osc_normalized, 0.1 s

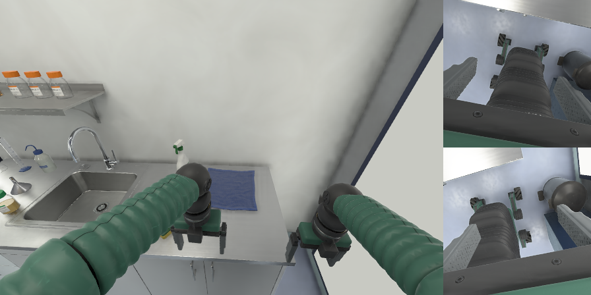R 386 -232 1135, 0 0 -100, 0 -100 0, 110. L 370 88 1181, 0 0 -100, 0 -100 0, 110. Base. Camera 119 6 1689, 84 8 -54, 9 -100 0

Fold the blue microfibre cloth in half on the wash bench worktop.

[0.004, 0.002, -0.001, 0.000, 0.000, 0.000, -1.00, 0.004, 0.002, -0.001, 0.002, 0.003, 0.000, -1.00, 0.162, 0.020, 0.001]
